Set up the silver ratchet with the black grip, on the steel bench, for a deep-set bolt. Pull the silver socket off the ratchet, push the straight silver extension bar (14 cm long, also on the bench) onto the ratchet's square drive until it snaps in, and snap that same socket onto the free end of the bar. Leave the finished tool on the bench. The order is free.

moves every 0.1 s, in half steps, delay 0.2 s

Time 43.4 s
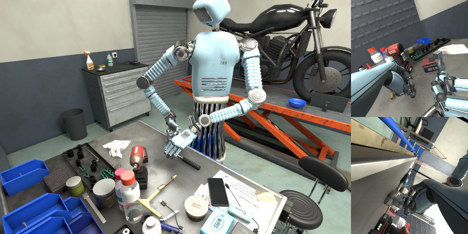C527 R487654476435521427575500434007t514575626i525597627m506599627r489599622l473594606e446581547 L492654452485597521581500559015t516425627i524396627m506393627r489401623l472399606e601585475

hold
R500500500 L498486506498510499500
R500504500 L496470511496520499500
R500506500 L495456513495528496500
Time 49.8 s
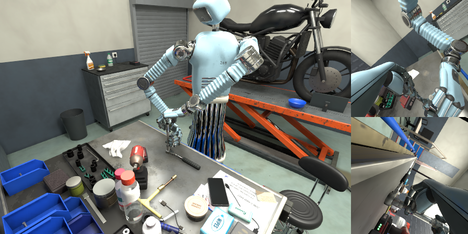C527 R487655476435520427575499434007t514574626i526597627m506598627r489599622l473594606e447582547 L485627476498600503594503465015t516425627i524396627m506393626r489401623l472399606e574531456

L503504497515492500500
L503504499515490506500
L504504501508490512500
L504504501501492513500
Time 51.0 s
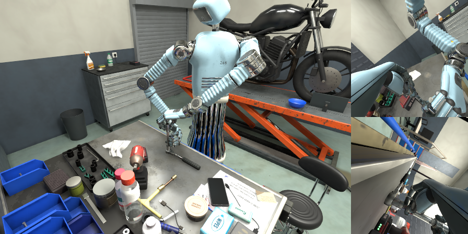C527 R487655476435520427575499434007t514574626i526597627m506598627r489599622l473594606e447582547 L485627476492599507595510470014t516425627i524396627m506393626r489401623l472399606e579536455

hold
L501504503490500498500
L502500505482500497500
L502502505482500497500
L501502503486500497500
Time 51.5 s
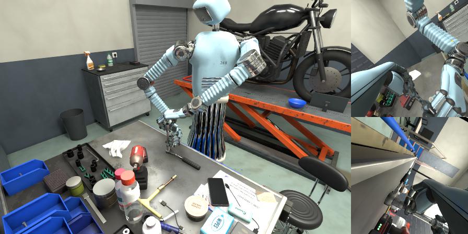C527 R487655476435520427575499434007t514574626i526597627m506598627r489599622l473594606e447582547 L486627476493600500595506470014t516425627i524396627m506393626r489401623l472399606e580536455

L503502499490500498500
L501504496498498499500
L502504494506496500500
L503504493512496503500
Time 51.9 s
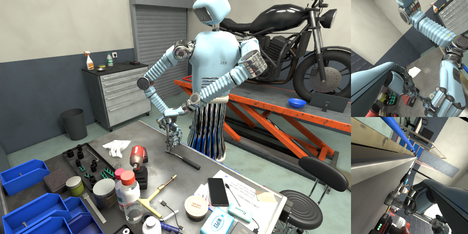C527 R487655476435520427575499434007t514574626i526597627m506598627r489599622l473594606e447582547 L486627476495600493595503470014t516425627i524396627m506393626r489401623l472399606e581537455

L503506493516502504500
L503506493516508502500
L502508494511504500500
L501510496506498500500t502476490m500514497
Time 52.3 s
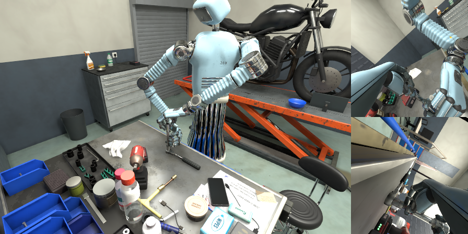C527 R487655476435520427575499434007t514574626i526597627m506598627r489599622l473594606e447582547 L486627476492600504595509469014t516425627i524396627m506393626r489401623l472399606e579536455

L503508497503496499500
hold
hold
hold
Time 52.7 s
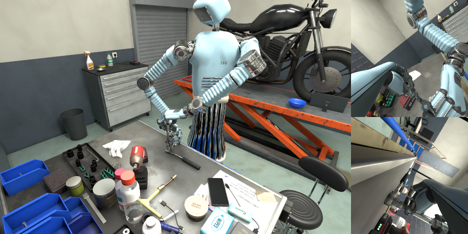C527 R487655476435520427575499434007t514574626i526597627m506598627r489599622l473594606e447582547 L486627476492599506595510470015t516426627i524396627m506393626r489401623l472399606e579536455

L500508500498494495500
L498508499497490490500
L498502499499490491500
L500498500502492494500
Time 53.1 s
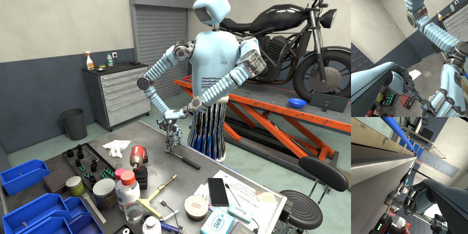C527 R487655476435520427575499434007t514574626i526597627m506598627r489599622l473594606e447582547 L486628476494600505596507473015t516425627i524396627m506393626r489401623l472399606e579536455

L501498498506502500500
L501498496507512505500
L501500498502518505500
L502500501496518505500
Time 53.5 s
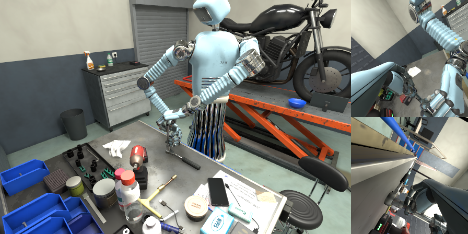C527 R487655476435520427575499434007t514574626i526597627m506598627r489599622l473594606e447582547 L486628475496600508596506474015t515426627i524396627m506393626r489401623l472399606e576535456

L502500501493514502500
L502500501493510497500
L500502500499500497500
L501502498503490499500
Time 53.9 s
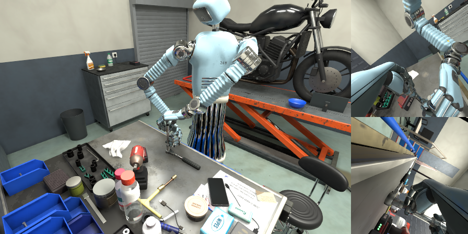C527 R487655476435520427575499434007t514574626i526597627m506598627r489599622l473594606e447582547 L486628475495600506593507463014t517426627i524396627m506393626r489401623l472399606e572532457

L503502499504486500500
L502500501502490501500
L502500501500496500500
L502500501500498500500
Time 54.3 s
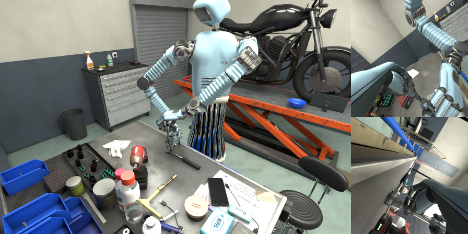C527 R487655476435520427575499434007t514574626i526597627m506598627r489599622l473594606e447582547 L486629476495600507595506470015t516426627i524396627m506393627r489401623l472399606e576534456

hold
hold
L501502498
L501508498
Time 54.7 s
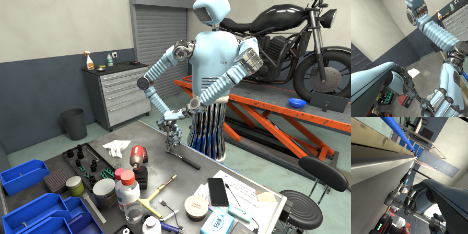C527 R487655476435520427575499434007t514574626i526597627m506598627r489599622l473594606e447582547 L486629476495600507595506471015t516426627i524396627m506393627r489401623l472399606e576535456

L500514500
L502516501
L503516499
L501520498
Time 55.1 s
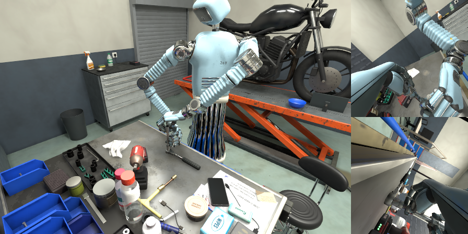C527 R487655476435520427575499434007t514574626i526597627m506598627r489599622l473594606e447582547 L485630476495600507595507470015t516426627i524396627m506393626r489401623l472399606e576536456

L501522498
L503524499t502473488i499516496m500512498
hold
hold
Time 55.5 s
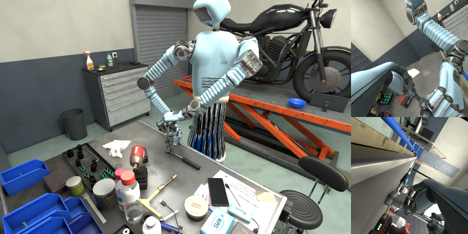C527 R487655476435520427575499434007t514574626i526597627m506598627r489599622l473594606e447582547 L485630476494600507595507470014t516426627i524397626m506393626r489401623l472399606e576537456

L500522500
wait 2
L500514500
L500506500
L500500500
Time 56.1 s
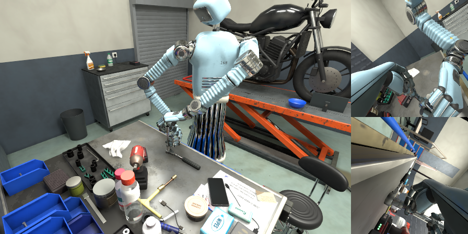C527 R487655476435520427575499434007t514574626i526597627m506598627r489599622l473594606e447582547 L486631475495600507595507471014t516425627i525397627m506392626r489401623l472399606e576537456

L500496500
L500492500
hold
L501492503
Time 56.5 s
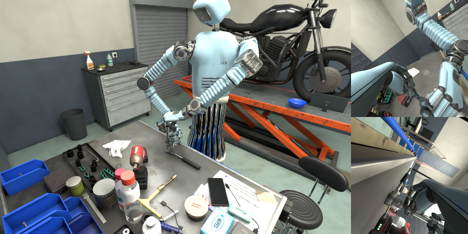C527 R487655476435520427575499434007t513574626i526597627m506598627r489599622l473594606e447582547 L486630475495600507595506471014t516424627i525396627m506392627r489401623l472399606e576536456

hold
hold
hold
L499498502
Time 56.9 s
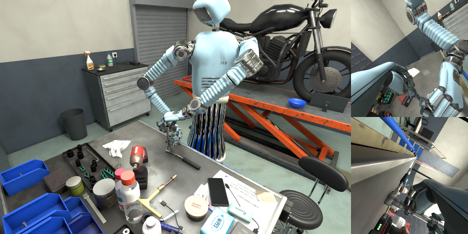C527 R487655476435520427575499434007t513574626i526597627m506598627r489599622l473594606e447582547 L486630475495600507595506471014t516424627i525396627m506392627r489401623l472399606e576536456

Rt501519492i497488496m500493497r500498500l500499500 L499502502t502481492i498512497m500510498
Rt500507498i499496499m500497499r500499500l500499500 Lt501493498i499504499m500504500
Rt500499500i500501500m500501500r500501500l500501500 Lt500501500i500499500m500499500r500499500l500499500
Rt500497500i501503500m500503500r500503500l500504500 Lt500504500i500497500m500497500r500496500l500496500
Rt500496501i500505500m500505500r500506500l500506500 Lt500504501i500495500m500495500r500494500l500494500
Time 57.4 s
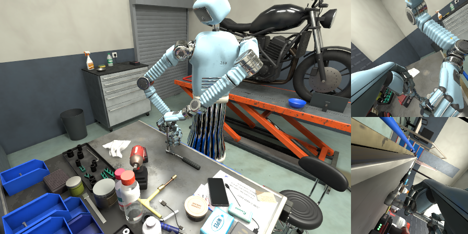C527 R487655476435520427575499434010t513572627i525598627m507599627r489600622l473594606e447582547 L486630475495600507595507471017t516427627i526395628m506390627r489401623l472399606e576536456

Rt501488500i501517500m500512500r500513500l500516501 Lt500513500i500485500m500486500r500486501l500481500
Rt503490498i499517500m500513500r500512500 Lt500514499m500489500r500486500
Rt502492500i499510500m500509500l500513500 Lt501507499i499492500m500496500r500487499
Rt502502500l499509499 Lt500503500r500493499l500496500
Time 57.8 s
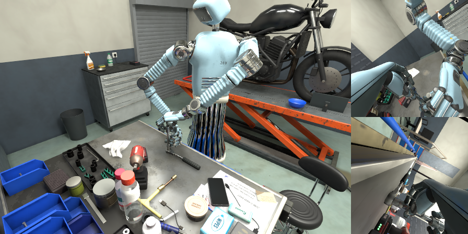C527 R487655476435520427575499434034t515562626i525614627m507612627r489612622l473610607e447582547 L485630475495600507595507470043t516439627i526381628m506378627r489386623l472381606e576536456

Ri500498500r499501500 Lm500503500
Lt500499498
Rt501503498
Rt500501499
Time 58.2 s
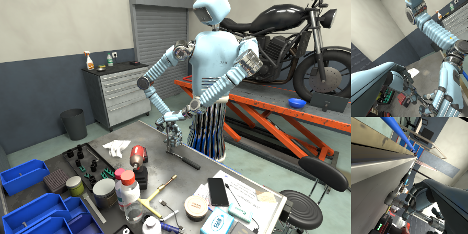C527 R487655476435520427575499434032t516565627i525613627m507613627r488614622l472617606e447582547 L486630475495600507595506470043t516440627i525381628m506381627r489381622l472378606e576536456

hold
R503498503t500494500i500506500m500506500r500506500l500506500 L502496501t500506501i500494500m500494500r500494500l500494500
R512494513 L503478499
R523490524 L504456495
R530484538 L512438492t500502500r500498500
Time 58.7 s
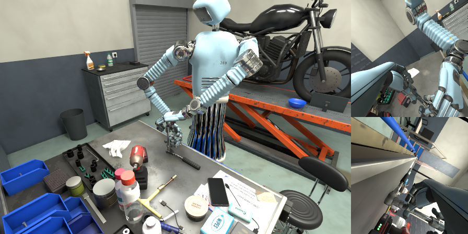C527 R488654477435520427575499434039t516562627i525618627m507618627r488618622l472621606e447582547 L486628475495600507595506471050t516444628i525377628m506377628r489377622l472374607e576534456

R533478547t500498500 L521430485500498500500
R522470552 L540440471500492500500
R510462551 L556458462500486500500
R499462545 L559470459500482500500
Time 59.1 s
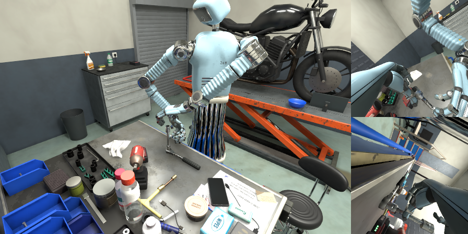C527 R494650487435520427575499434042t516560627i525619627m507619627r488620622l472623606e448581553 L490615471495600506596506473054t516446628i525376628m506375627r489375622l472373606e583522454

R497468540 L553476465503482499500
R496474533 L541482473503484499500
R494480526 L530486478500488500500
R495486517 L522490483500492500500
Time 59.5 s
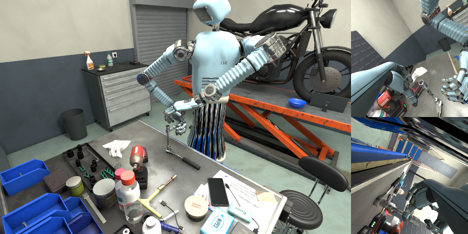C527 R493643495435520427575499434042t516560627i525619627m507619627r488620622l472623606e445575558 L501610464494600506599506485054t516446628i525376628m506375627r489375622l472373606e599519452

R497490512 L515494489500494500500
R500494506 L508498497
hold
hold
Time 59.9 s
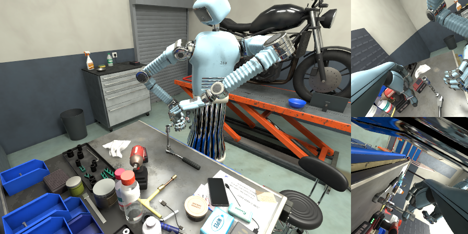C527 R493640499435520427575499434042t516560627i525619627m507619627r488620622l472623606e444573559 L505608461494600505599507491054t516446628i525376628m506375627r489375622l472373606e604520452

hold
hold
hold
hold
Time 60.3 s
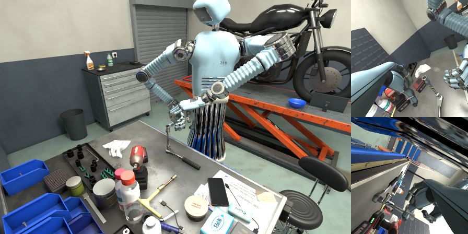C527 R493640499435520427575499434042t516560627i525619627m507619627r488620622l472623606e444573559 L505608461494600505599507491054t516446628i525376628m506375627r489375622l472373606e604519452

hold
hold
hold
hold
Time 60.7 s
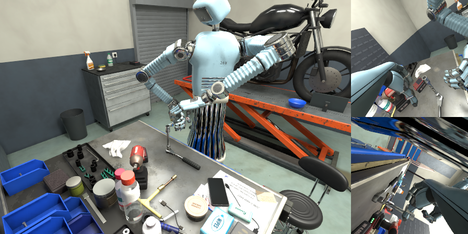C527 R493640499435520427575499434042t516560627i525619627m507619627r488620622l472623606e444573559 L505608461494600505599507491054t516446628i525376628m506375627r489375622l472373606e604519452

hold
hold
hold
hold
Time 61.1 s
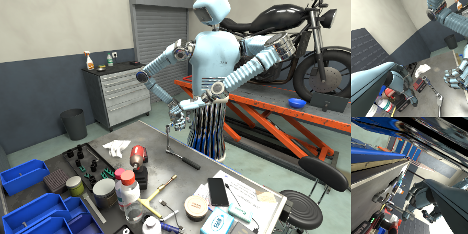C527 R493640499435520427575499434042t516560627i525619627m507619627r488620622l472623606e444573559 L505608461494600505599507491054t516446628i525376628m506375627r489375622l472373606e604519452

done
